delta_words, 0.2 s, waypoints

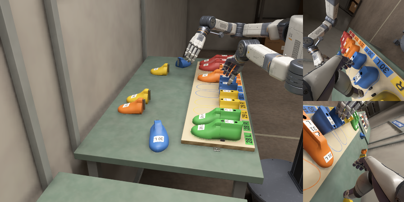R 222 471 1464, -41 91 10, -24 0 -97, 82, tips 15 -2 124, 22 95 125, 4 95 125, -12 95 122, -28 97 106. L 369 494 1200, -35 93 11, -26 2 -97, 83, tips 15 2 124, 22 -96 126, 4 -95 126, -12 -96 122, -27 -97 106. Base. Camera 585, -1 45 89, 100 2 0

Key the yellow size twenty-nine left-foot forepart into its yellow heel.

R left 50 down 1 away 32 tipright 1i500500500m500500500r500500500l500500500 L up 8 tipaway 0 close 1t500500500i500499500m500500500r500500500l500500500 B500500500
